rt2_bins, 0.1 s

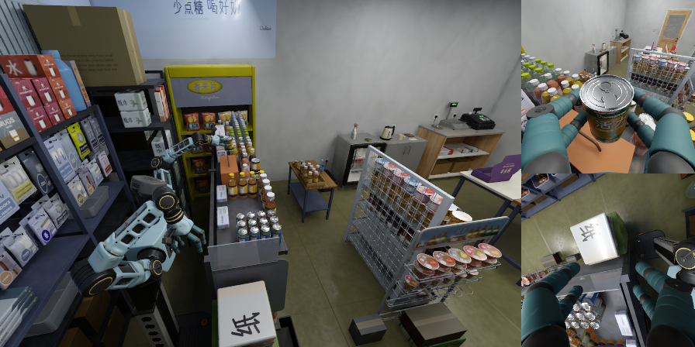R 281 -294 291, 21 -7 -97, -93 28 -22, 74, tips 18 -45 131, 19 45 131, -19 45 131, -19 -45 131. L 450 566 354, 82 48 -31, 50 -86 0, 58, tips 19 35 130, 19 -39 131, -19 -36 131, -19 33 131. Base. Camera 444 -885 926, 14 85 -50, 99 -17 0

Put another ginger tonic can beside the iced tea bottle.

0 128 128 128 128 128 128 86 128 128 128 128 128 128 128 128 128 128 128 128 133 110 125 129 129 125 157 128 128 128 128 128 128 128 128 128 128 128 128 128 128 128
